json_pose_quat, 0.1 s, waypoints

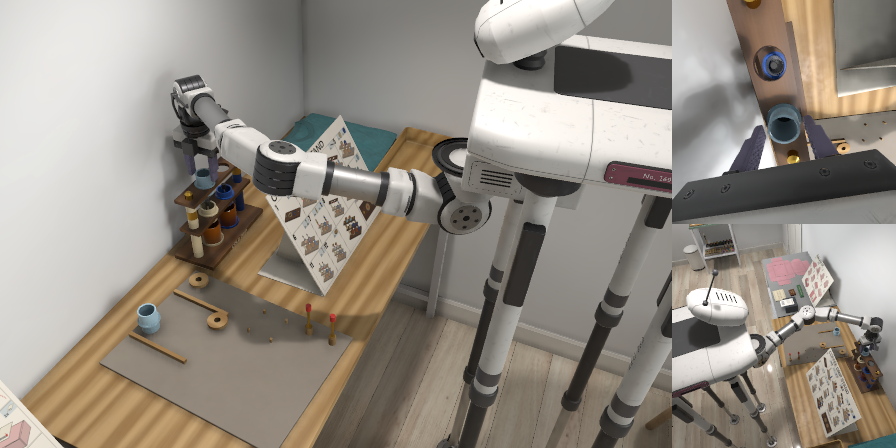R 872 -124 240, 1 -1 -100, -99 13 -1, 53. Base. Camera 217 1004 1126, 20 -74 -64, -96 -28 1
{"arm": {"position": [0.872, -0.124, 0.240], "rotation": [0.001, 0.661, -0.750, 0.005], "gripper": 0.053}, "base": [0.000, 0.000, 0.000]}

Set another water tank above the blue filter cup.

{"arm": {"position": [0.873, -0.111, 0.262], "rotation": [0.005, 0.661, -0.750, 0.002]}}
